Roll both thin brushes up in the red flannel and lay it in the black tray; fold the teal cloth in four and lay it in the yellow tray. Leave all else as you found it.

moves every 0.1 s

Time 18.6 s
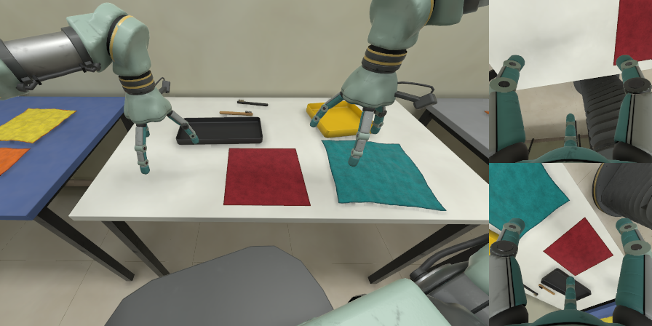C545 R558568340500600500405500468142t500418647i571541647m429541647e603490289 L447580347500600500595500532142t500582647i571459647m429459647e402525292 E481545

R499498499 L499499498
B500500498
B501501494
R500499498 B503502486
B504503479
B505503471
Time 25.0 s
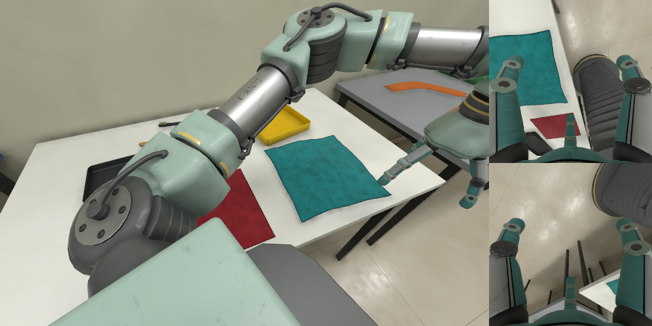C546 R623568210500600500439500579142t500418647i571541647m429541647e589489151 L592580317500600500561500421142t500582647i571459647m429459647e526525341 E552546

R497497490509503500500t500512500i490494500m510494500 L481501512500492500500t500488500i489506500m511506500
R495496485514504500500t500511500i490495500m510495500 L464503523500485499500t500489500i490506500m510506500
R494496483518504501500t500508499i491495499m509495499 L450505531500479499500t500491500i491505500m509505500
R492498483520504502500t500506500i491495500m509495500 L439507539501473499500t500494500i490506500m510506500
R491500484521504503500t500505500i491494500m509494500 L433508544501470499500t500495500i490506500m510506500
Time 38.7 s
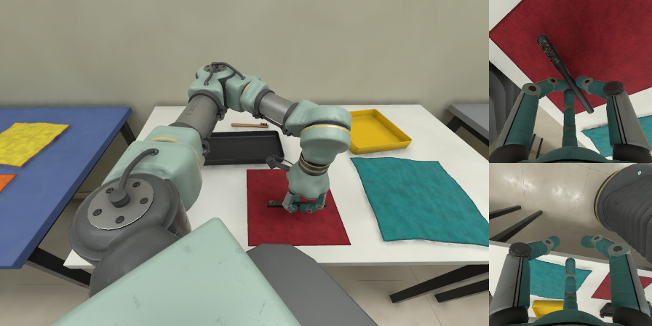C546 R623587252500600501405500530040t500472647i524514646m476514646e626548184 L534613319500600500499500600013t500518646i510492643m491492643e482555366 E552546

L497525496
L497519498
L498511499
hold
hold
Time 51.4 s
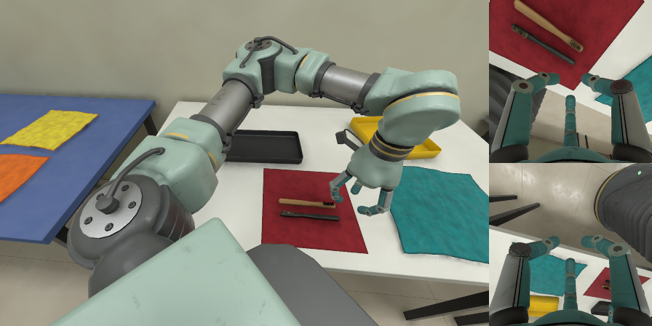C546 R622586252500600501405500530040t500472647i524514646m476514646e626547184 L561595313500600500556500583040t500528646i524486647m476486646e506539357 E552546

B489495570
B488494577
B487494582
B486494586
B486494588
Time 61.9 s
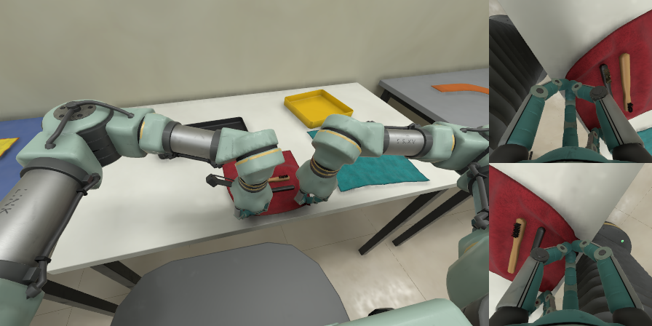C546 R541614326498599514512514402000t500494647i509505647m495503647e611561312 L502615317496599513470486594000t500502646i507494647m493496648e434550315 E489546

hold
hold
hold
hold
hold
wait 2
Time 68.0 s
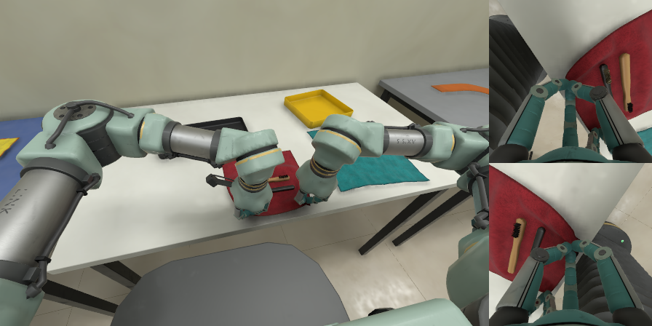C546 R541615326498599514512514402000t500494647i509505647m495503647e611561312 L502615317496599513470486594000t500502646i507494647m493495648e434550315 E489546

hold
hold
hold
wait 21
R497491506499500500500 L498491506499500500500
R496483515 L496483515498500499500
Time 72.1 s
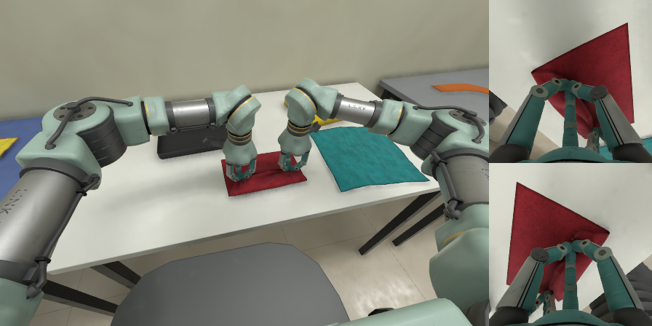C547 R535617358500600504512504401000t500494647i509505647m495503647e597559322 L495617349498600503470496595000t500502646i507494647m493495648e434550314 E489546

hold
hold
hold
hold
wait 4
R500498499t500524484i470483476m528484475 L500498499t500478485i471519475
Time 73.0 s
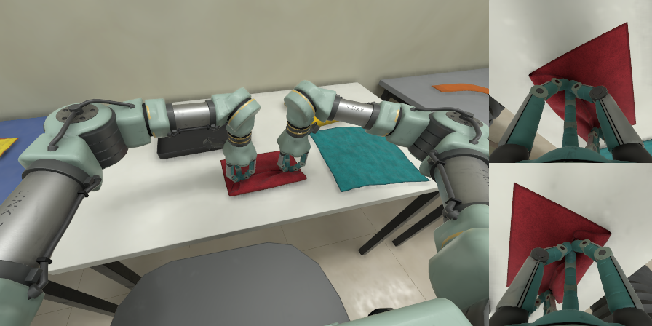C547 R534617358500600504512504401000t500494647i509505647m495503647e596560322 L495617349498600503470496595000t500502646i507494647m493495648e434551314 E489546

R500495499t500514490i479489484m519489484 L500496499t500489491i480513484m521512483
R500487499t500494497i499500495m498501495 L500487499t500511500i501502495m500500495
R499477499t500481499i513508499m483510499 L499477499t500526502i516493499m485491498
R499469502i516510501m480512501 L498468502500501500500t500523501i519490500m482489499
R498467508501499500500t500483501i515510502m482511502 L495467508501502500500t500517500
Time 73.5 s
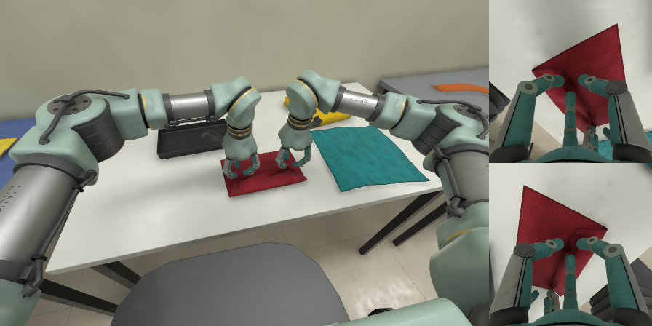C547 R534610359500600504512504401030t500477646i521511646m480511646e596557322 L495610350498600504470496595032t500525646i520488646m480488646e434547314 E489546

R498475524504496501500t500493501i507505501m492505501 L490475524504506501500t500506500i507496501m492496501
R497486539508492502500i502501500 L485486538508509501500t500502500
R498495551510490502500 L481496550511512502500m500500501
R498500553511490502500 L480500552511512502500m501500500
R498500545509492502500 L483501545510511501500
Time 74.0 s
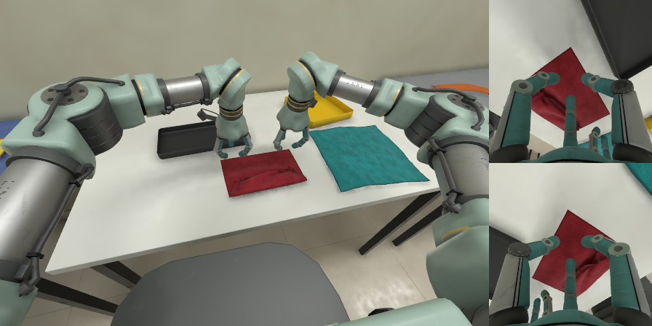C547 R534606377496599515523515404040t500472647i525514646m475514646e592553325 L489606368497599515484484598040t500528646i524486647m476486647e436542314 E489546

R498500533508494502500 L487501533507508501500
R499499518 L492500517505505500500
R499499507 L496499506
hold
hold
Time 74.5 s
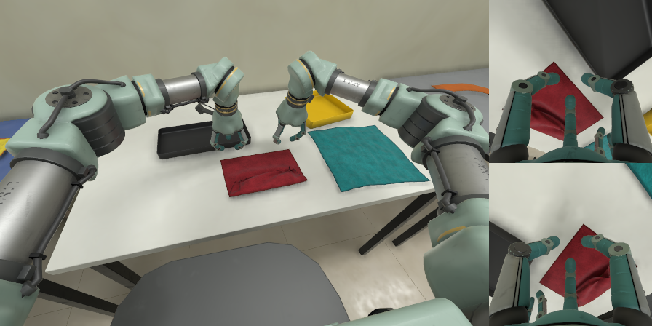C547 R533606384494598520527521406040t500472647i525514646m475514646e590554326 L487606375498598521490479597040t500528646i524486647m476486647e436544314 E489546

hold
R498511502500499500500 L498512500500498500500e503515501
R497524504500498500500 L497524500500497500500
R497531505 L497532500
R498528504 L498527500500498500500
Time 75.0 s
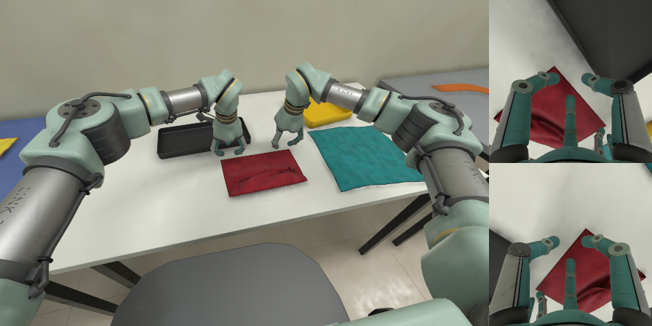C547 R533614386494598520528521406040t500472647i525514646m475514646e589558326 L486614375498598520487479597040t500528646i524486647m476486647e436549314 E489546

R499521502 L499521499
R499517499 L499516498
R499510498 L499510498
hold
hold
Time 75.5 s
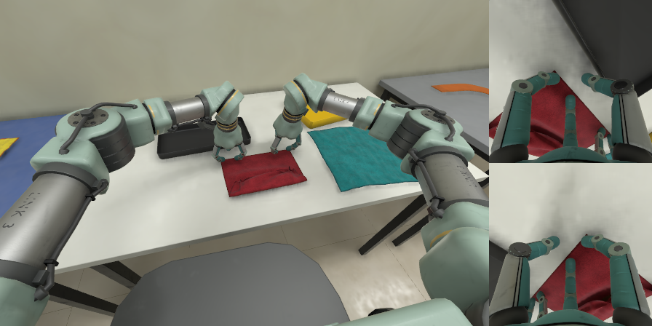C546 R533620386494598520528521406040t500472647i525513646m475514646e588562326 L486620375497598520487479597040t500528646i524486646m476486646e437553315 E489546

R497500497t500504500i497499500m503498500 L502501498t500497500i496502500m503502500
R495501495t500505500i496499500 L505501497t500496500m504502500
R494501494t500505500m503498501 L506501496i496502500m504502500
R495500494t500505500i497499501m503498501 L505501497t500496500i496501500m503502500
R496500495t500505500i497499501m503498501 L505500497t500496501i496501501m503502501
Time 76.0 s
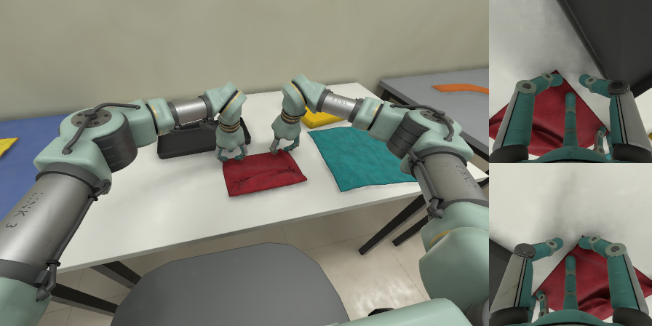C546 R531620385494598520528521406028t500479647i521511646m481511646e588562326 L488620375497598520487479597028t500523646i519490646m482489646e438554315 E489546

R496500495t500505500i497499501m503498501 L504500497t500496501m503502501
R496501495t500505500i496499500m504498500 L504500497t500495500i496501501m503502501
R496501495t500505500i496499500m504498500 L504501497t500494499i496501500m504502500
R496501495t500505500i496499500m504498500 L504501497t500494500i495501500m504502500
R497500496t500505500i496499501m503498501 L503501497t500495500i496501500m504502500
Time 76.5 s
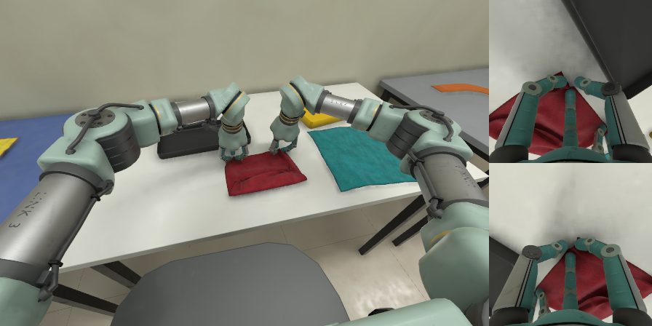C546 R530620383494598520528521406013t500487647i515507646m487507646e588562326 L490620374497598520487479597013t500515647i514493646m488493646e439554315 E489546

R497500496t500505500i497499501m503498501 L503500497t500496500i496501500
R497500497t500505500i496499501m503498501 Lt500495500i496501501m503502501
Rt500505500i496499500m504498500 Lt500495500m503502501
Rt500505500i495499500m504498500 Lt500495500i496501501m503502501
Rt500505500i495499500m504498500 L500500499t500495500i496502500m504502500
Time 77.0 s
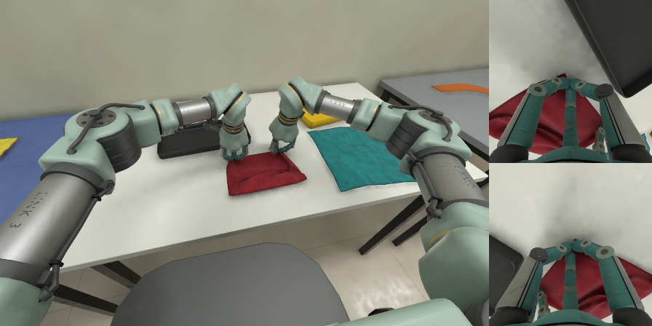C546 R529620383494598520528521406001t500494647i510505647m492504647e588562327 L490620374497598520487479597001t500508647i509496647m492496647e439554315 E489546

R500499498t500506499i496498500m504498500 L500499499t500495500i495502500m505502500
R500495497t500506499i495498500m505497500 L500495498t500494500i495502500m505503500
R500489497i499500499m506497499 L500489497t500493499i494503499m506503499
R501484496m507496499 L500484496t500492496i490505495m510505495
R500481496t500513493i485492492m515491491 L500481495t500482490i478512485m522512485
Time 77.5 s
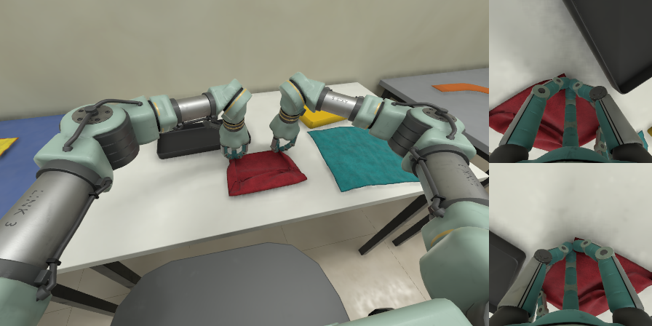C547 R529617382494598520528521406000t500495649i510506648m494505649e588560326 L491617373497598520487480597000t500505648i508497649m493496649e439552314 E489546

R500486496t500521487i475485483m524485480 L499486495t500475483i469517475m531518474
Rt500527481i468481475m531481471 L499492497t500474482i467518472m533519471
hold
hold
hold
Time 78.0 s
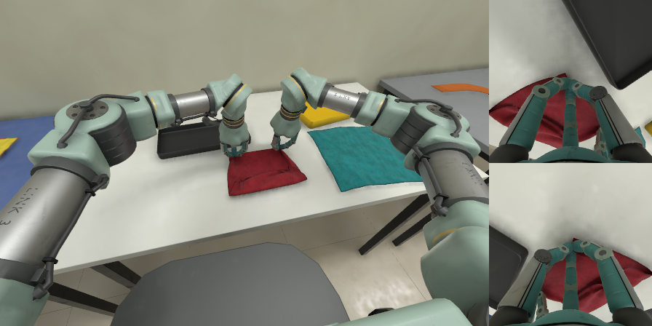C547 R530615382494598520528521406000t500496648i509506647m495504649e589559326 L491615372497598520487479597000t500504647i507497648m494496649e439550314 E489546

hold
hold
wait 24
R501487492 L501488492
R503476484499499499500 L503477484499500500500
R505465475497500499500 L505465475498500499500
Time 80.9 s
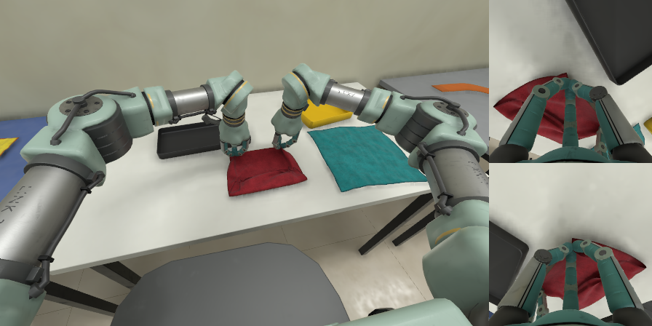C547 R530610379494598519529520406000t500496648i509506647m495504649e590557325 L491611369497598520487480597000t500504647i507497648m494496649e438548314 E489546

R507463468496500499500 L506463468496500499500
R508466462495500499500 L508466462495500499500
R509471457495500499500 L509471457494500499500
R510479452494500498500 L510478452494500499500
R511486450494500498500 L510485450494500499500
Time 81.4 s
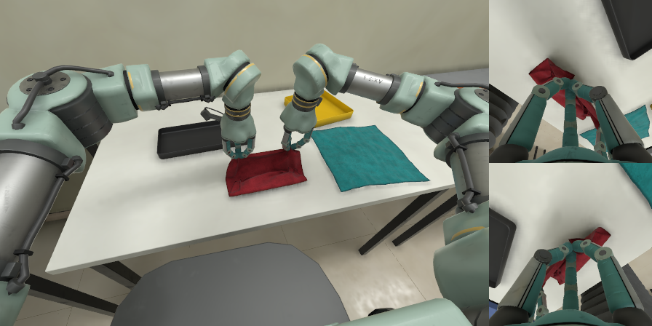C547 R534598362495599513529513405000t500496648i509506647m495504649e597549322 L495598353499599513486487598000t500504647i507497648m494496649e433538313 E489546

R510496451494500498500 L510496451495500499500
R509506455495500499500 L509507454495500499500
R508516460495500499500 L509517460495500498500
R508523465496500499500 L507523465
R506525472 L505525473497500499500
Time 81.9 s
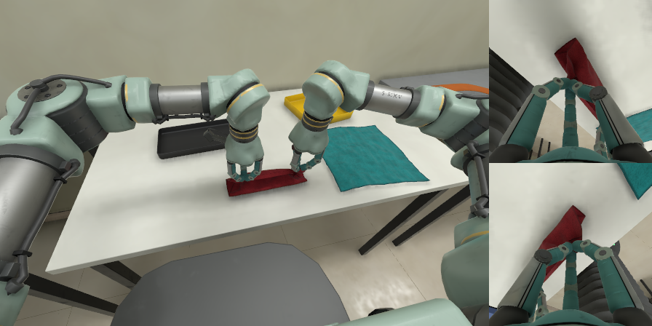C546 R538603344497600506529507405000t500496648i509506647m495504649e604551317 L499603335501600507486493599000t500504647i507497648m494496649e431541313 E489546

R504525479498500500500 L504526479e499524502
R502525484 L502526485e501523502
R502527488e504521496 L502527487e502525503
R502526490 L501526490
R501524491 L501524491
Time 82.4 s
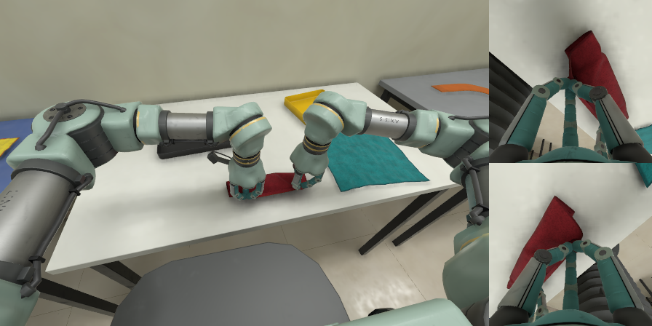C546 R539615338497600504529505404000t500496648i509506647m495504649e608558315 L500615329501600505486495599000t500504647i507497648m494496649e431550314 E489546

R500516494 L501516494
hold
L500501498
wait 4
R500498498t500521485i473484479m525484478 L499498498t500480486i472515477m528517476
R500497497t500495497i495496493m504497492 L499498497t500506498i495502493m505503493
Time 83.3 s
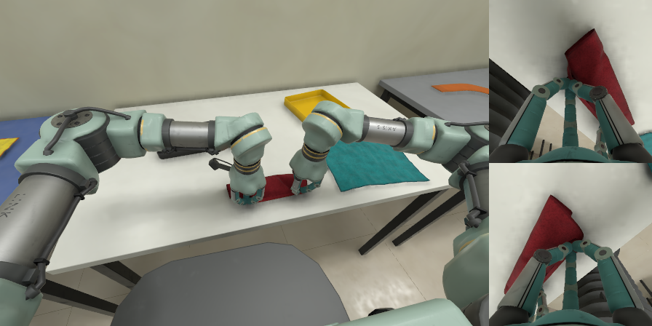C546 R540618337497600504529505404000t500495648i509505647m494504648e608561314 L501618328501600505486495599000t500504647i507497648m494496649e431553314 E489546

R500497496t500469500i521512500m479511499 L500497496t500533501i521487499m481490499
R500496496t500464500i530518500m467519499 L500496496t500536500i532480499m470482499
R501488496i532519502m467520501 L500488496t500527500i533479500m469482500
R501479496t500483499i517510500m480512500 L498479496t500516498i519489499m479487499
R503472498 L496472497500499500500m490494499
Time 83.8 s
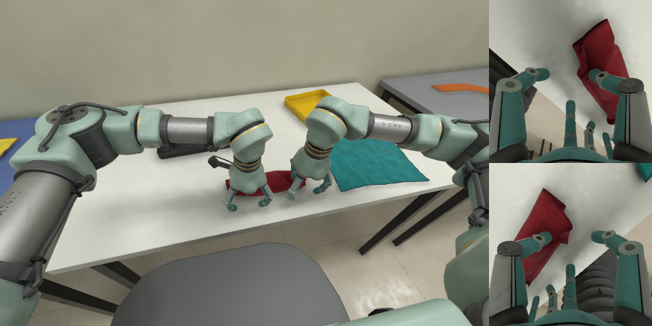C546 R540614336497600505529505405073t500457647i540523647m461522647e609559314 L501614327501600506486494599072t500543647i539477646m462478646e431551314 E489546

R504472500500503499500 L494472498500496500500t500505500i501499500
R504478504501514499500 L493478500500486501500
R503485506501527499500 L492486502500474501500
R503492507502537499500 L491492504501463502500
R504495509502541499500 L490495506501458502500
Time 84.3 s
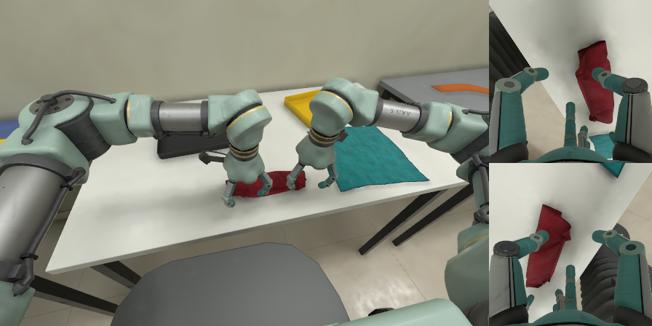C546 R542607338500600506499506400076t500454647i540523647m460523647e609556314 L498607328497600506457494590076t500546647i540477646m460477646e430546314 E489546

R504496510502542498500 L490496508501457502500
R505497511501543498500 L489497508501457502500
R504497512501543498500 L488497509501457502500
R505498512502543499500 L487498508501457502500
R505497512502543499500 L487497508501457502500
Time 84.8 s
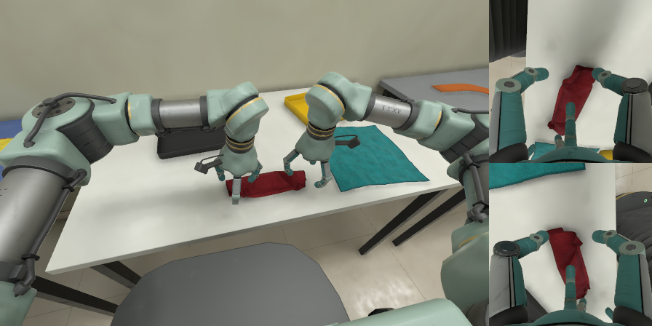C546 R545606344506600507440509421076t500454647i540523647m460523647e606557316 L493606332491600503412491546076t500546647i540477646m460477646e430548314 E489546

R505497512502543498500 L488498508501457502500
R504497512502543498500 L488497508501457502500
R504498512502541498500e492498506 L488498509501458502500
R504498510502535499500 L489498507501464501500
R503497508501527499500 L492498505501473501500
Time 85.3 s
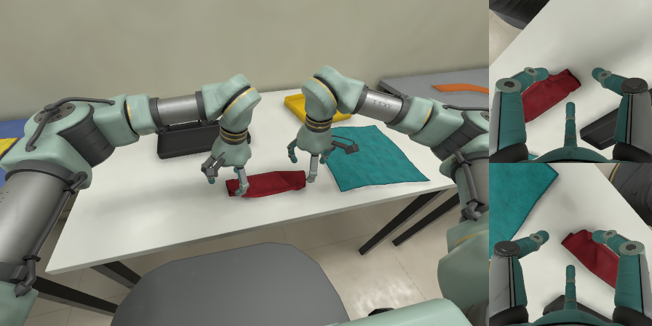C547 R547606349511599504406512468076t500454647i540523647m460523647e603557318 L488606336488599498401488488076t500546647i540477646m460477646e429550313 E489546

R501497504501516499500 L495498502501484501500
hold
R500498499501502500500
hold
hold
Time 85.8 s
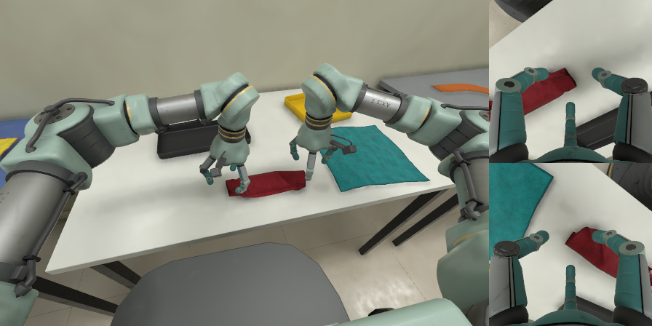C546 R548605350512599503403512478076t500454647i540523647m460523647e603557318 L487605336488599497403487478076t500546647i540477646m460477646e429551314 E489546

R499508500500501500500 L499508503500502500500
R498518502500503500500 L498517508500503500500
R498527504500504500500 L497526512500504500500
R499528504500504500500 L498527512500504500500
R500523503 L498523508e504519500
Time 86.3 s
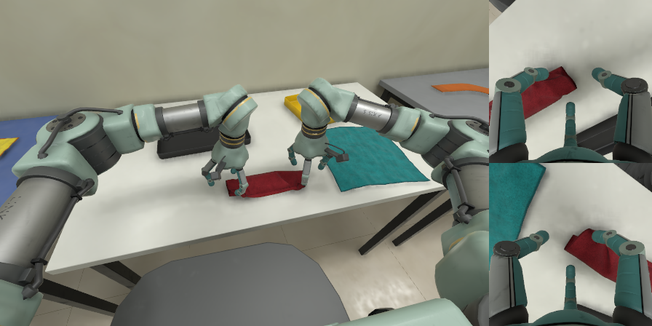C547 R547614351512599502402512482076t500454647i540523647m460523647e602562318 L487614340487599497402487482076t500546647i540477646m460477646e429555314 E489546

R499517500 L499518504
R499513499 L499514501
R499511499 L499512499
R500507499 L499508499
hold
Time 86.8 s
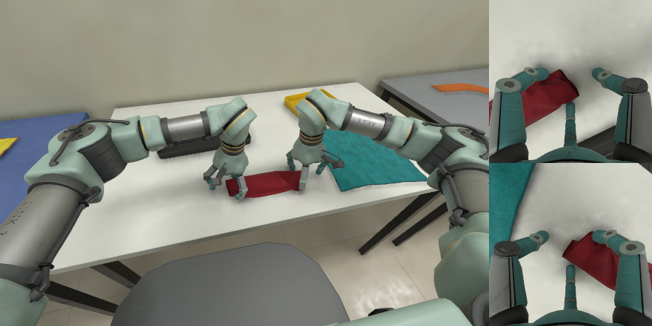C546 R547619352512599502402512483076t500454647i540523646m460523647e602566318 L487620341487599498402487483076t500546647i540477646m460477646e430560314 E489546

R500501499
Li500500501
Lm500500501
R499501499t500505500i496498500m504498500 Lt500496500i497502501m504502501
R498501499m504497500 L500501499500500500500t500495500i496503500
R496501498t500505499i496498500 L502501499t500495500m505502500
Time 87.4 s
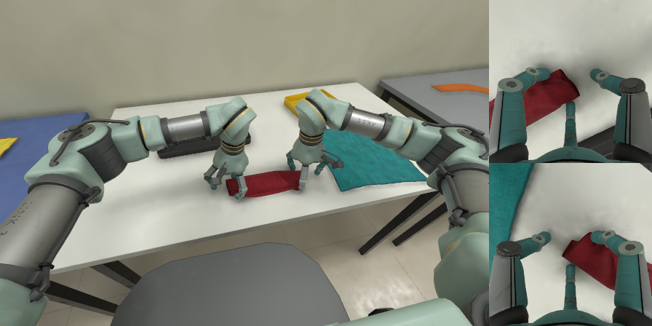C546 R547619352511599502402512483070t500458647i538521646m462522646e602566318 L487619342488599498402488483070t500542647i538479647m462479647e430560314 E489546

Rt500506499i496498500m504498500 L502502499t500495500i495502500m505502500
R497501498t500505500i496498501m505498500 L502501499t500495500i496502500m505502500
R497501498t500504500i496499500 L501501499t500494500i496502500m505502500
Rt500504500i496499500m505498500 L501501499t500494500i495502500m505502500
R497501498t500505500i496499500m504498500 L502501499t500494500m505502500
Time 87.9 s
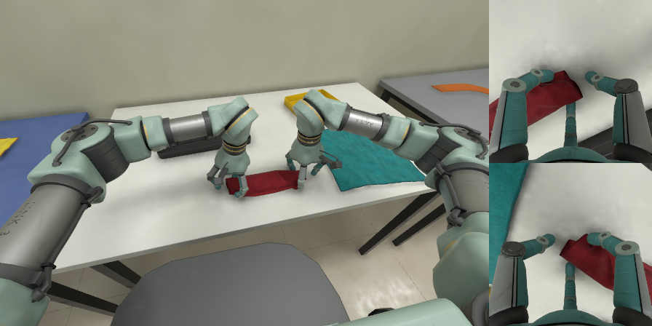C546 R546620352512599503402512483057t500465646i533518646m467518646e601567319 L488620342488599498402488483056t500534647i533482646m467482647e431560314 E489546

Ri496499500m504498500 Lt500494500i496502500m505502500
R497501498t500504500i496499500m504498500 L502501498t500494500i496502500m505502500
Rt500504500i496499500m504499500 L501501498t500494500i496501500m505501500
R497501498t500504500i497499501m504499500 L501501499t500494500i496501500m505501500
Rt500504500i497499501m504499500 L501501499t500494499i496501500m504501500
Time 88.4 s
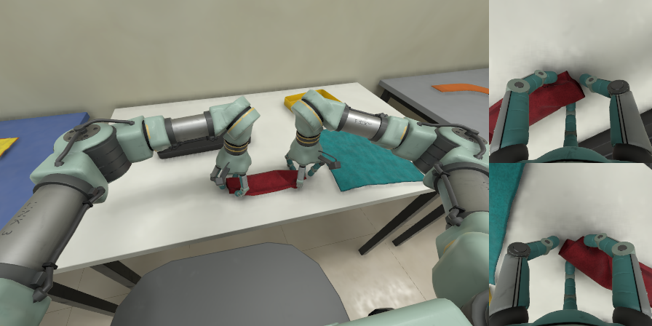C546 R545620352512599503402512483046t500472646i528515646m471516646e601567319 L489620342488599498402488483042t500524647i528485646m473485646e432561314 E489546

R498500498t500504500i497499500m504499500 L501501499t500494500i496501501m504502501
R498500498t500504500i496499500m504499500 L502501499t500495500i496501500m504502500
R498501498t500504500m504498500 Lt500496500i496501500m504502500
R497500498t500504501i497499501 L501501499t500495500i496501500m505502500
Rt500504501i497499501m503499501 L501501498t500495500i496501500
